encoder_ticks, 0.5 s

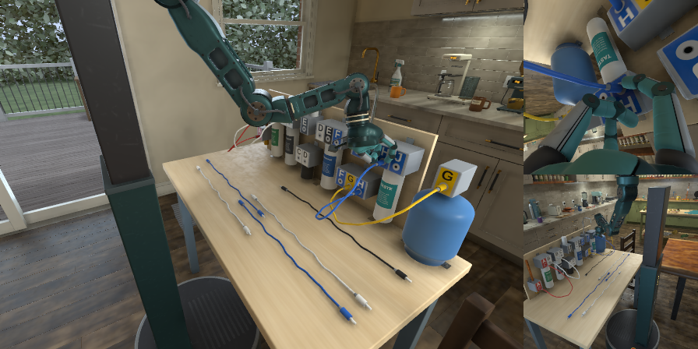R joints 34 28 82 -17 -100 -44, 538 -323 251, 62 -20 -76, 78 28 56, 35, tips 0 29 107, 24 14 151, -18 10 148. Torso joints 839. Base. Camera -133 -735 579, 46 75 -46, 85 -52 0
2440,2369,2981,1849,913,1542,35,0,29,107,24,14,151,-18,10,148,839,0,0,2048

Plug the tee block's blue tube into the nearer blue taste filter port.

2440,2369,2981,1849,912,1542,30,0,29,107,18,11,152,-18,11,152,839,0,0,2048
